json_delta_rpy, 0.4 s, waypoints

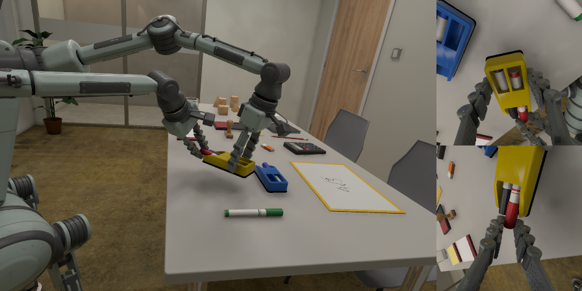R 484 424 80, -1 63 -77, -3 -77 -63, 17. L 606 440 78, -25 0 -97, 0 -100 0, 56. Camera 903 -127 352, -51 79 -35, 81 57 10

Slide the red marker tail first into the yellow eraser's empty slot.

{"right": {"position": {"x": 1.5, "y": 0.1, "z": -0.2}, "rotation": {"roll": 0.1, "pitch": -0.2, "yaw": 0.2}, "grip": 0.00}, "left": {"position": {"x": -0.2, "y": -0.1, "z": -0.1}, "grip": 0.40}}
